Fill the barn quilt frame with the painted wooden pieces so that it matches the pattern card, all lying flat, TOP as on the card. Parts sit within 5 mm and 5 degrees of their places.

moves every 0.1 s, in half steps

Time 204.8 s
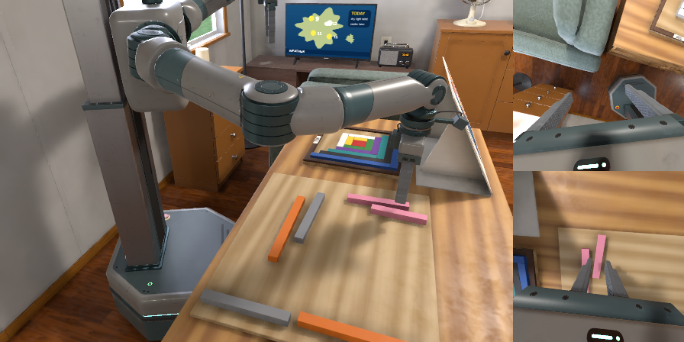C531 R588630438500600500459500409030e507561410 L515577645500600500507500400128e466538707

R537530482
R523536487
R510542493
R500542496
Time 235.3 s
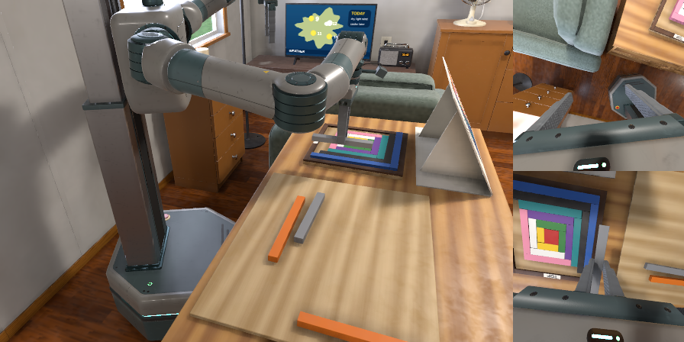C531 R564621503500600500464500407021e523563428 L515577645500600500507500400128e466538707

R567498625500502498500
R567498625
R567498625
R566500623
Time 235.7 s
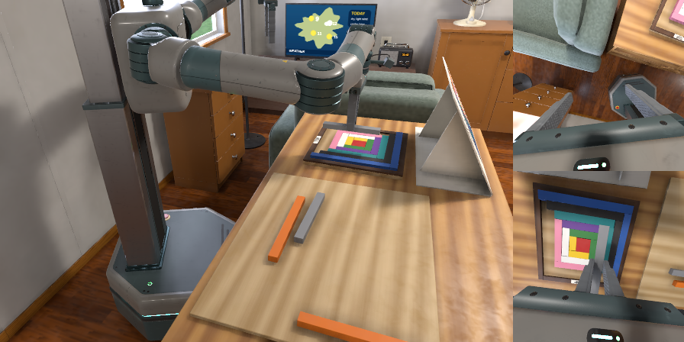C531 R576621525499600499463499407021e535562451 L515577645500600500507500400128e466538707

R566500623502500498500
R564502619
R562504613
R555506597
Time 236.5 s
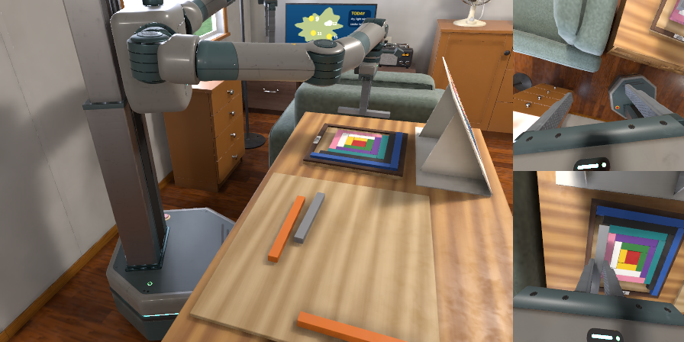C531 R593623559499600500463500407021e542561491 L515577645500600500507500400128e466538707

hold
hold
R498498498
hold
hold
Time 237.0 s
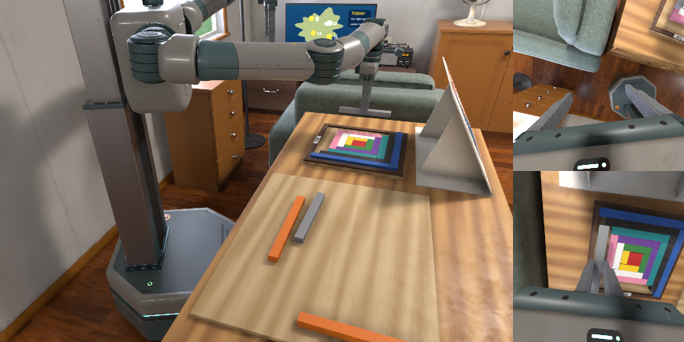C531 R594623560500600500463500407021e542561492 L515577645500600500507500400128e466538707

hold
R498498496
hold
R498498496
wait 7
R498534496500502500500
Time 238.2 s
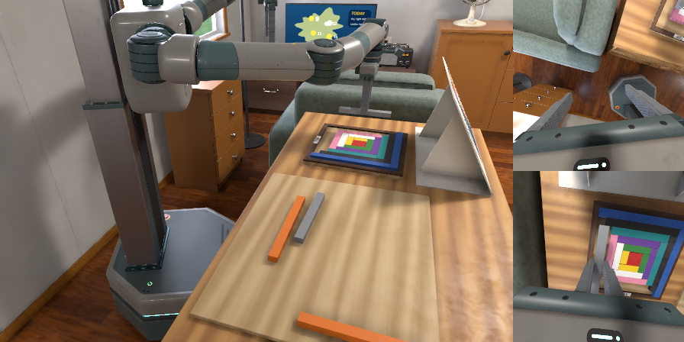C531 R594623559500600500463500407021e542561491 L515577645500600500507500400128e466538707

R498570496
R498592496
R498584496
R498560498
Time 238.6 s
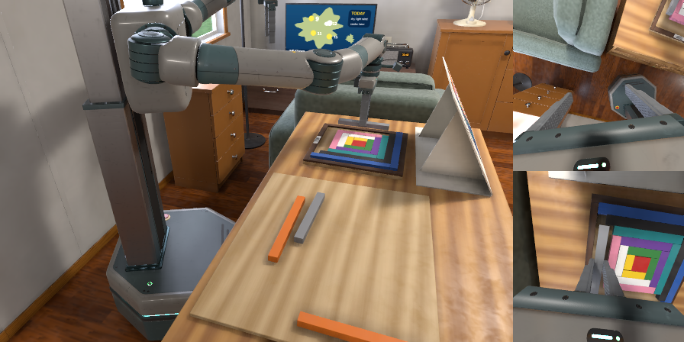C531 R594634559500600500462500408021e542568492 L515577645500600500507500400128e466538707

R500538496
R502520496
R504510496
R504504496
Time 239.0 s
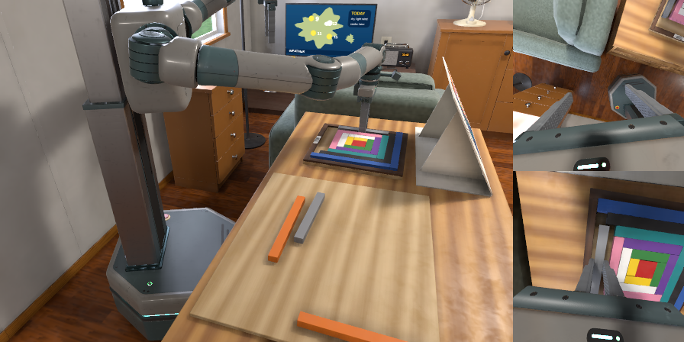C531 R595642559500600500462500408021e541571492 L515577645500600500507500400128e466538707

R504500496
hold
hold
hold
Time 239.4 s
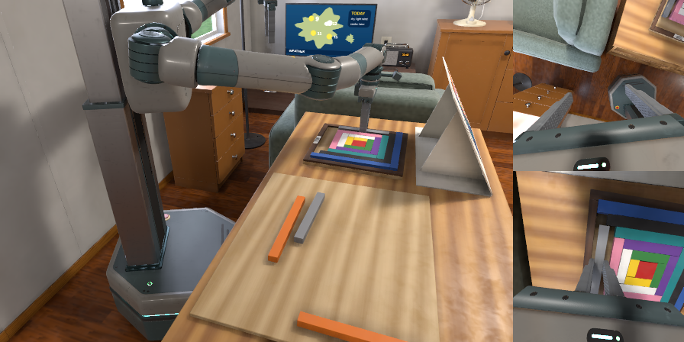C531 R595642559500600500462500407021e541571492 L515577645500600500507500400128e466538707

R500500498500500500505
hold
R500500498
hold
R500496498492500502500
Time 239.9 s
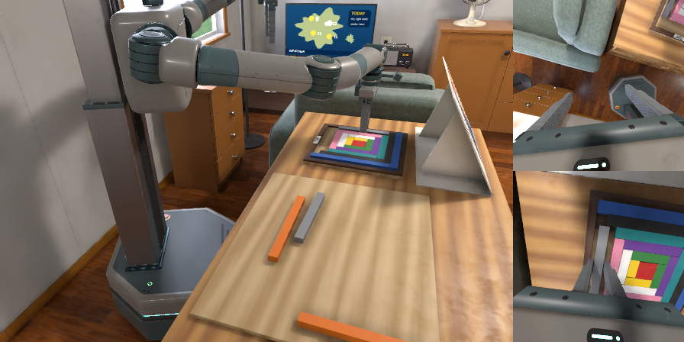C531 R595642559500600500462500407026e541571493 L515577645500600500507500400128e466538707

R500492498478500509500
R500490498467500514500
R500490500463500514500
R496492494467500512500
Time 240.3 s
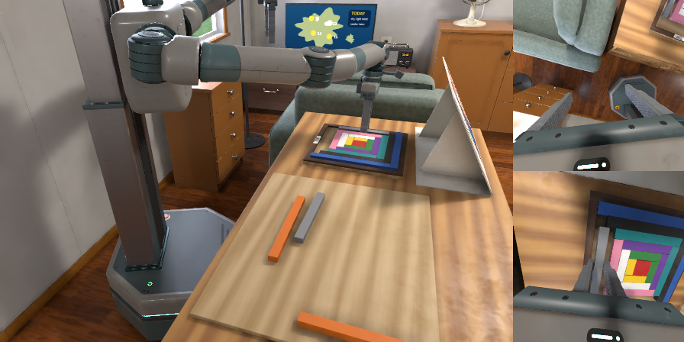C531 R596641559493599485463483409026e540568509 L515577645500600500507500400128e466538707

R491494484478500507500
R489496475
R489498473496500500500
R491498478
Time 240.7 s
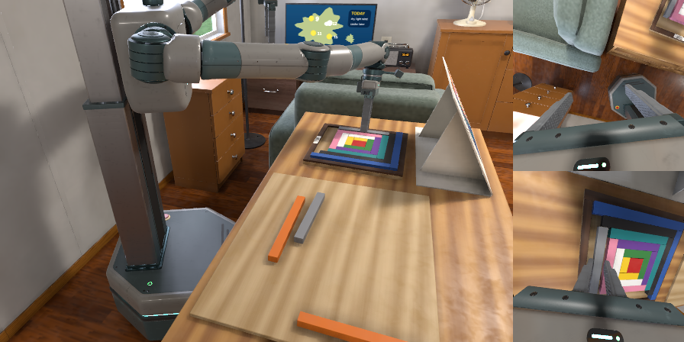C531 R595640556490596475463473411026e538567515 L515577645500600500507500400128e466538707

R491498488
R494498496
R498498502
R500492506502498500500
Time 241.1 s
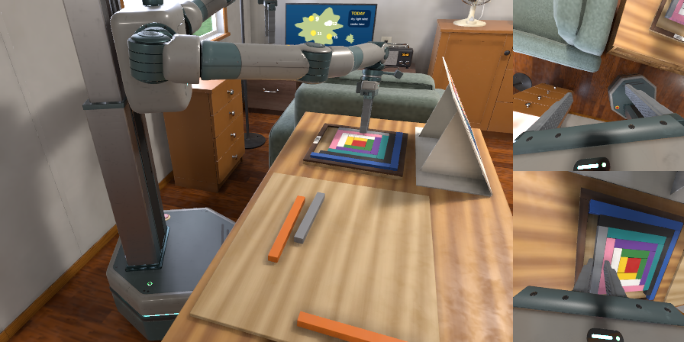C531 R594641555490596475463473411026e539567514 L515577645500600500507500400128e466538707

R500472504506494500500
R496454494512488499500
R482448465514480499500
R465452438516474499505
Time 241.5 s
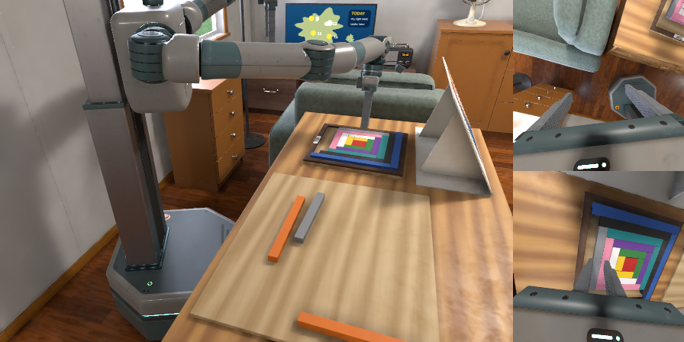C531 R595636555491597478467476408026e541564506 L515577645500600500507500400128e466538707

R449462412516468501500
R443470399516464503500
R438478389516462503500
R436486387516460501500
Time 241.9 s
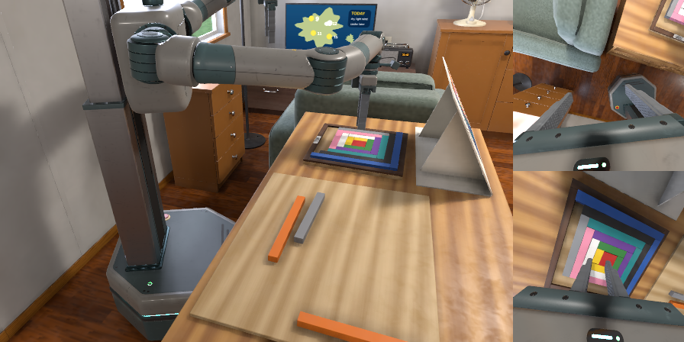C531 R587630540496599486486485402031e541563476 L515577645500600500507500400128e466538707

R434492385516460501500
R434496383514460499500
R436500383514460499500
R436500383514460499500
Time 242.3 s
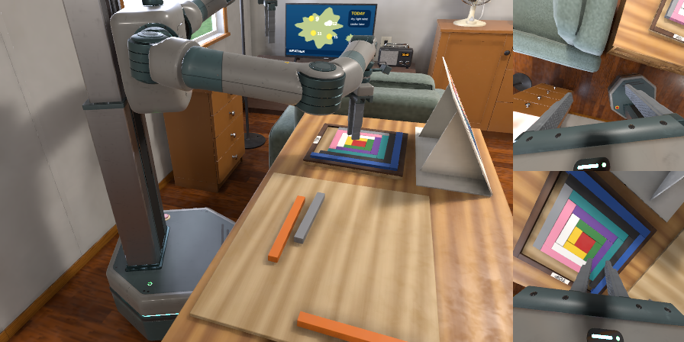C531 R575628518500600495513495401031e533564447 L515577645500600500507500400128e465538707

R436500383510460499500
R434500381506460502500
R434498383502460502500
R436498381500460502500
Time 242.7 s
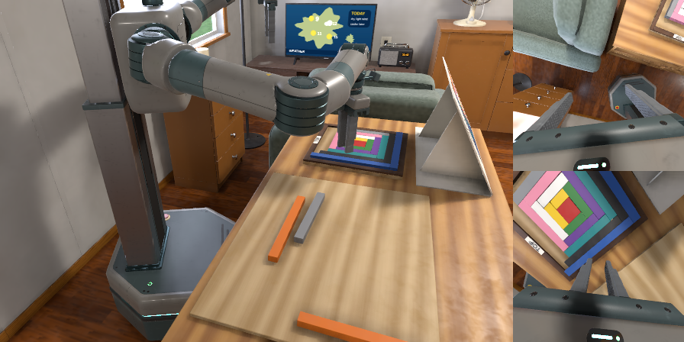C531 R566629501501600500534500406031e520565425 L515577645500600500507500400128e465538707

R436498381500460502500
R434500381500460502500
R434500383500460502500
R434498383500460502500e402484421
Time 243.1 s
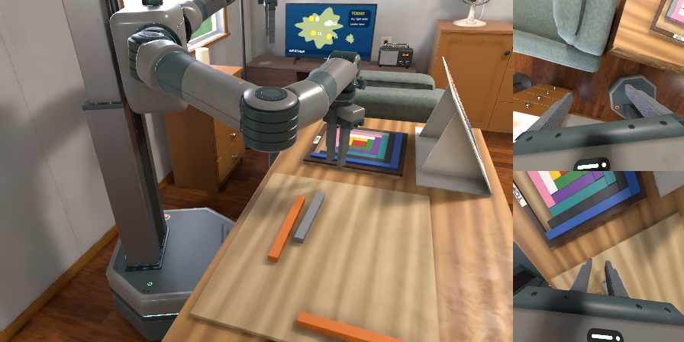C531 R553629478501600500558500419031e504564407 L515577645500600500507500400128e466538707

R436498383498460500500e396478423
R436500383498460500500
R438504387500460500500
R440504391500462502500
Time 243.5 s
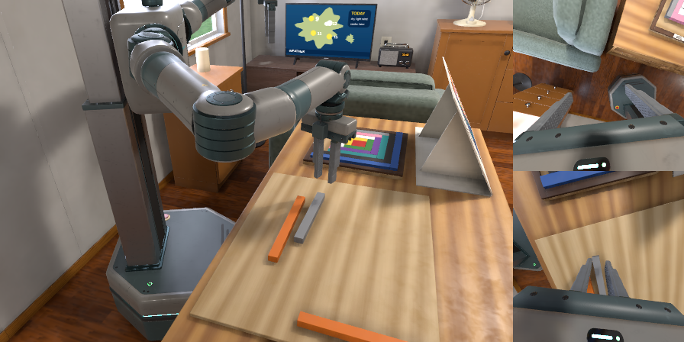C531 R543629457501600500576499435031e485561394 L515577645500600500507500400128e466539707

R445506403500462502500
R452506416498462502500
R465504438498466500500
R476504457500474500500
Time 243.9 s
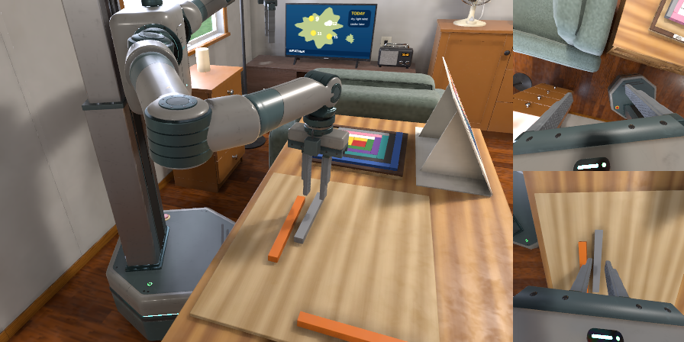C531 R535630442500600500589500454031e469559387 L515577645500600500507500400128e466539707

R487502477500486500500
hold
R496498498
hold
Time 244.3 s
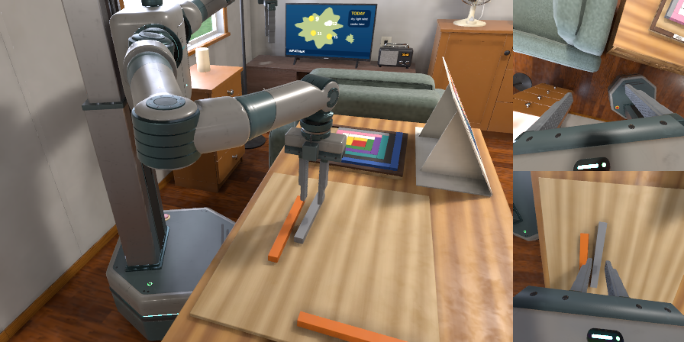C531 R533631439500600500591500459031e466559386 L515577645500600500507500400128e466539707

hold
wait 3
R500498502
hold
hold
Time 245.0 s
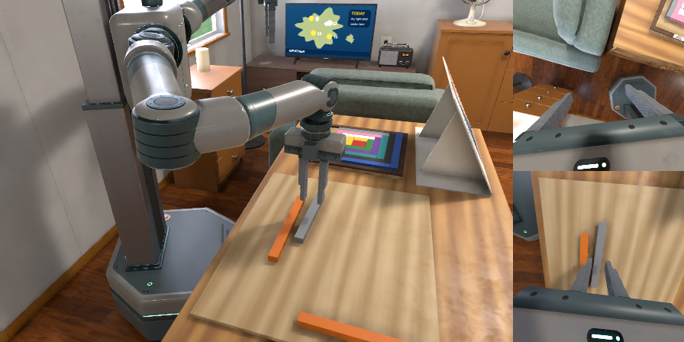C531 R533630439500600500591500459031e466559386 L515577645500600500507500400128e466539707

hold
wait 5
R498524500500498500500e506496502 Le500490500
R498548500
R496558500
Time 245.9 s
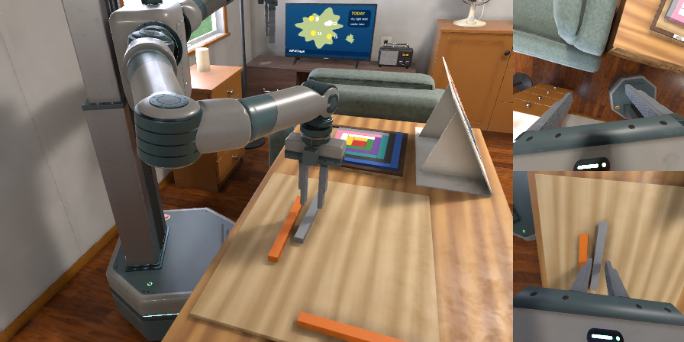C531 R533635439500600500592500460031e467558387 L515577645500600500507500400128e466537707

R496550502
R498534500
R498524500
R498514500
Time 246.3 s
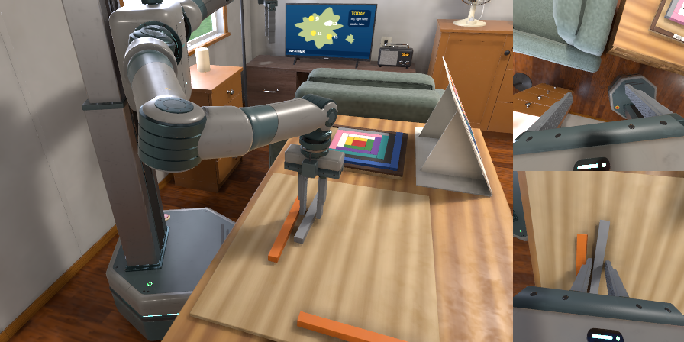C531 R533642439500600500592500460031e467560387 L515577645500600500507500400128e465537707

hold
hold
R498498500500500500487
hold
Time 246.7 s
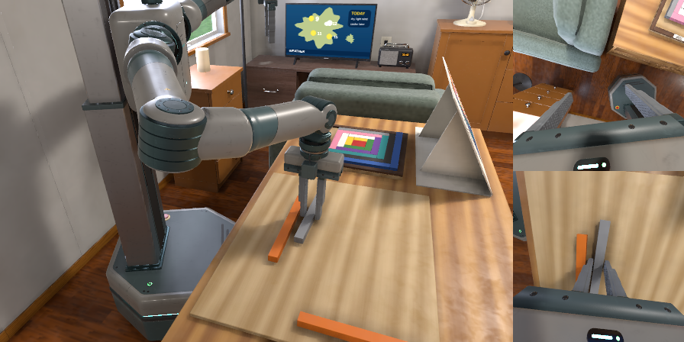C531 R533643439500600500592500460027e467560387 L515577645500600500507500400128e465537707

hold
hold
hold
R500498500
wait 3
R498462500
R500426504
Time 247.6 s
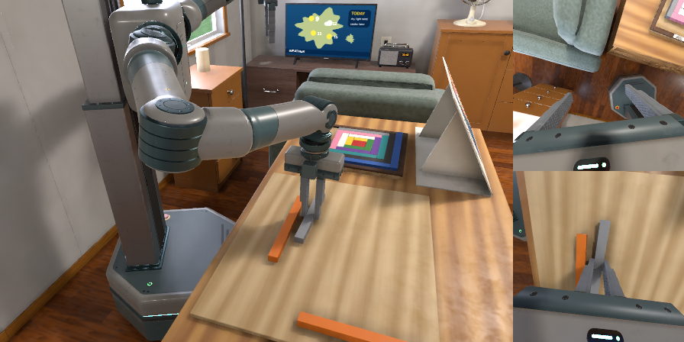C531 R533642439500600500592500460021e467560387 L515577645500600500507500400128e465537707

R505402526
R511406554
R518424585
R528444607
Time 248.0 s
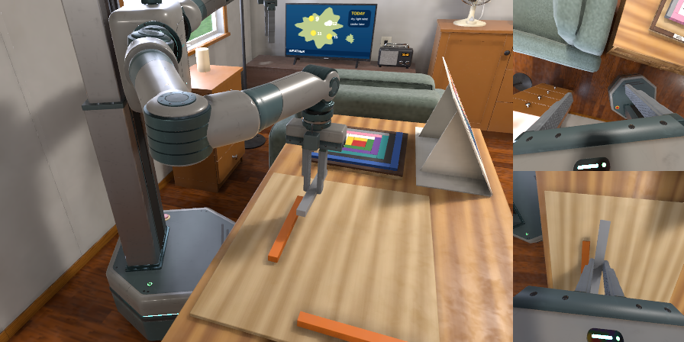C531 R535626446500600500592500460021e472558388 L515577645500600500507500400128e465537707

R530464623500498500500e615502552
R531478631e621500562
R531488633500498500500e624502574
R531494635
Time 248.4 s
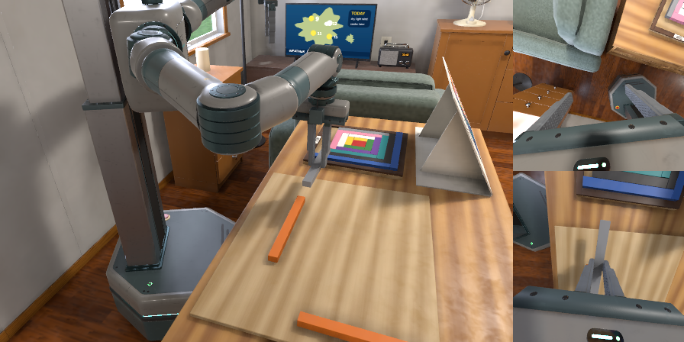C531 R540621468500600500592500461021e492558398 L515577645500600500507500400128e465538707

R533498634
R533500634
R533498634
R533498634
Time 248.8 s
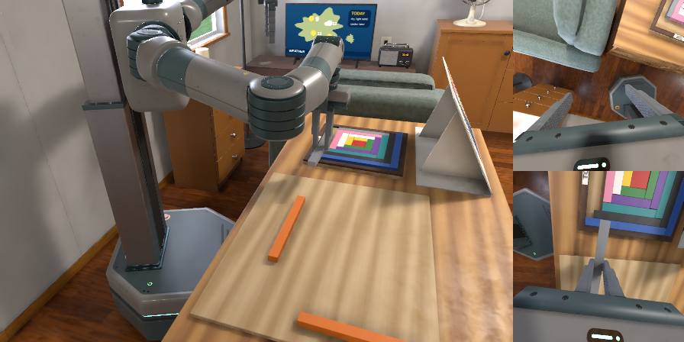C531 R546621489500600499592500461021e512560415 L515577645500600500507500400128e465537707

R531498635500498500500
R531498635e586502618
R533500634e578500622
R533500634e568502621
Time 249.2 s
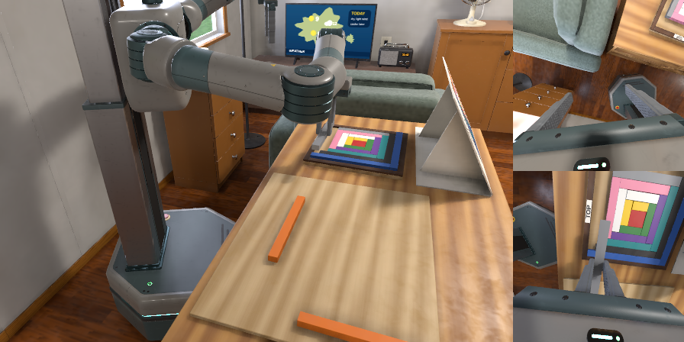C531 R552621515499600499592500462021e528561435 L515577645500600500507500400128e465537707

R533502630e560502623
R530504623
R526506607502498498500
R521506589
